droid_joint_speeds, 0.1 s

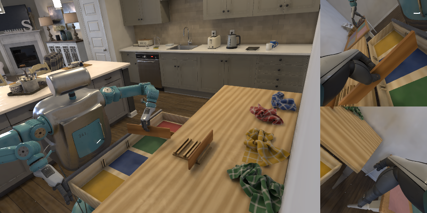R joints 6 95 13 134 -108 67 -130, 441 -350 984, 0 0 -100, 100 0 0, 96, tips 15 -12 123, 21 106 124, 4 106 125. L joints 72 73 -54 121 108 -70 -36, 415 242 951, 1 0 -100, -19 98 0, 3, tips 15 -36 124, 21 -54 125, 4 -54 125. Torso joints 234. Base. Camera 1173 -566 1616, -56 71 -43, 81 57 -11

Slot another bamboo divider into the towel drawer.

[0.00, 0.00, 0.00, 0.00, 0.00, -0.01, 0.00, 0.00, 0.000, 0.000, 0.000, 0.000, 0.000, 0.000, 0.000, 0.000, 0.000, -0.26, 0.24, 0.01, 0.29, 0.20, 0.21, -0.35, 1.00, 0.000, 0.000, 0.000, 0.000, 0.000, 0.000, 0.000, 0.000, 0.000, 0.000, 0.000, 0.000, 0.00]
